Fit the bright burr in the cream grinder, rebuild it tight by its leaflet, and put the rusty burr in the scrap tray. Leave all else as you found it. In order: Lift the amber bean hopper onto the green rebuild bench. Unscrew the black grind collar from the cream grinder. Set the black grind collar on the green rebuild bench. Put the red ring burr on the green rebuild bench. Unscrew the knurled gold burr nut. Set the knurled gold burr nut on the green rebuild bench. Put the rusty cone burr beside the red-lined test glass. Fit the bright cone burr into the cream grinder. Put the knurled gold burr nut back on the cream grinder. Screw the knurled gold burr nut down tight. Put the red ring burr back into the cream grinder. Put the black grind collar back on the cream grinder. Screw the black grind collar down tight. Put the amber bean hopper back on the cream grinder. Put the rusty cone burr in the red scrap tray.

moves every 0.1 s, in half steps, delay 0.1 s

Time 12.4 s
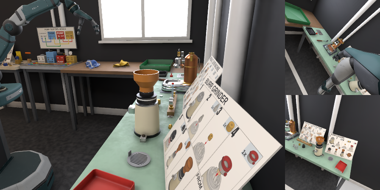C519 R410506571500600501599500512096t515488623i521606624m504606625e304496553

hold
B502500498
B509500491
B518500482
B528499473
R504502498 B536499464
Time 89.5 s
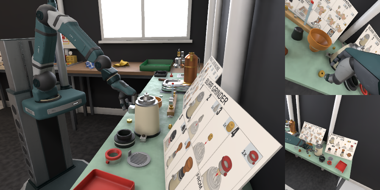C519 R480590457500600500592500460019t515523624i515571625m507543574e387485493

hold
R497520501t500499500i500502500
R496540502
R499550502
R499544502
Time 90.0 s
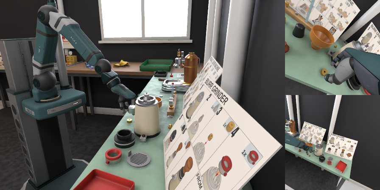C519 R480595457500600500592500460021t515522624i515572625m507543574e389485492

R499540502
R500536500
R500522500
R500508500
hold
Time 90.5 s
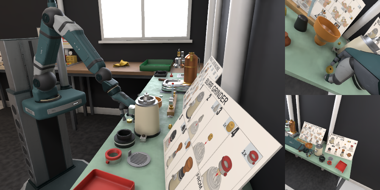C519 R480603457500600500592500460021t515522624i515573625m507543574e395488490

hold
Rt501504500i500496500
hold
Ri500496500
Rt500503501i500496500
Ri500496500
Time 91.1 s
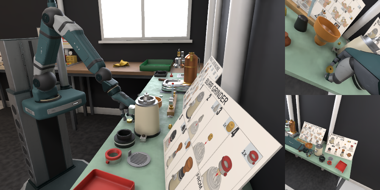C519 R480603457500600500592500460016t515525624i515569625m507543574e395488490

Rt500503500i500496500
Rt500505500i500496500
Rt500505500i500496500
Rt499500500i500499500
Rt500504499i501495499m500500499
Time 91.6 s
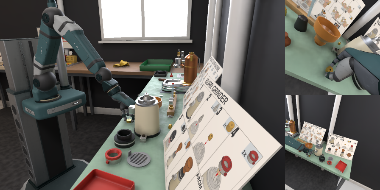C519 R480603457500600500592500460011t516529625i515565626m507543574e395488490

Rt500508497i501492497m500500497
Rt501510497i501490497
Rm500500497
R500496500t501511498i501490498m500500497
R500488500m500500497
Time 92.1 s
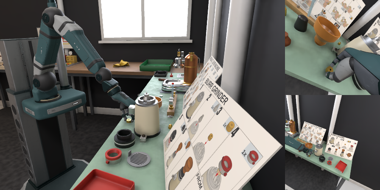C519 R480603457500600500592500460009t515529624i515564625m507544571e395488490

R500468500m500500497
R500448500
R500422500t501510497m500500497
R500402500
R500390500
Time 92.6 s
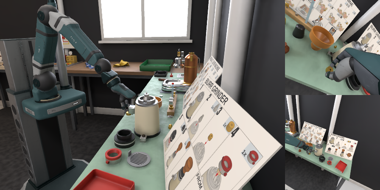C519 R480591457500600500592500460009t515530624i515564626m507544566e389485493

R501388498m500500497
R503388495
R508390491
R523398477500502500500m500501499
R537414458500504500500
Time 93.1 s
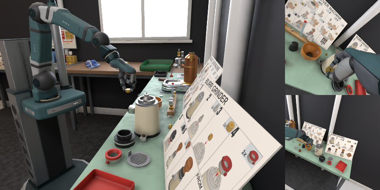C519 R481562456500600500591500460009t515530624i515564626m507544563e376482498

R555442438500506500500
R565470426500508500500
R570490422500508500500
R565502426500508500500
R544520448
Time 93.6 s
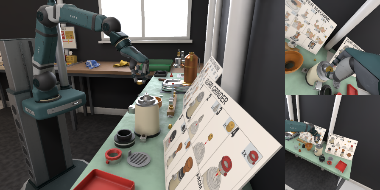C519 R496551439499600500589501454010t515530624i515564626m507545563e389486491

R521534471
R507526490
hold
hold
hold
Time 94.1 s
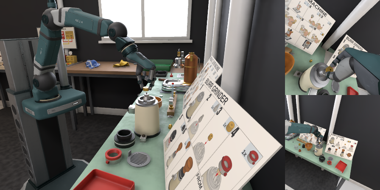C519 R500556434499600500588500453010t515530624i515564626m507545563e397490486

R502506501
R502514501
R502518501501502498500
R500514500504506498500
R499508497512520493500
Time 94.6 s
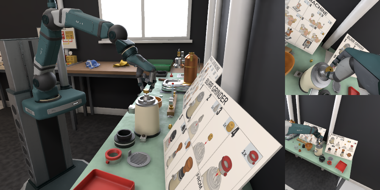C519 R501559434500600500588500452010t515530624i515564626m507545563e397490486

R498504496519534486500
R493502496525542480500
R493502496527546477500
R493502496524542478500
R493502496519534479500
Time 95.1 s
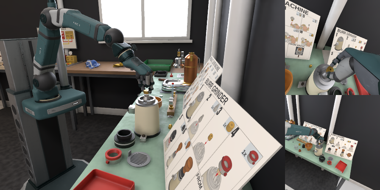C519 R501559434518597516568500426009t514530624i515564626m507545563e395489486

R495502497512520486500
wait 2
R498500499500500500500
Rt501507498i501492497
R498500499499496502500t500502499i500497499
R500500500496492507500t500499500i500501500
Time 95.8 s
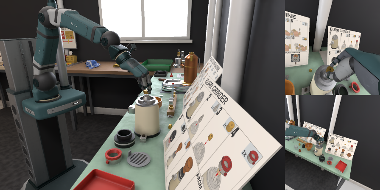C519 R500559434528594520558500419009t515530624i515564626m507545563e392488487

R500498500493486510500t500497500i500503500
R502498501488480514500t499495500i500505500
R503498502483468518500t500496500
R507498504476458522500t500498500m500500501
R507500504473452523500m500499505
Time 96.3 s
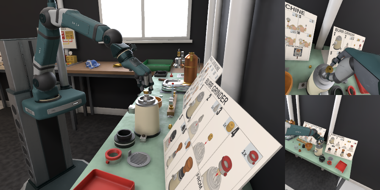C519 R500559433516598515570500428017t515525624i515569625m507545563e394489486

R506500509474454519500m500498507
R506502523483468511500t500499500m499498508
R506504538492482504500m499500506
R499504538499492502500i500499500
R487500520500498500500i500499500
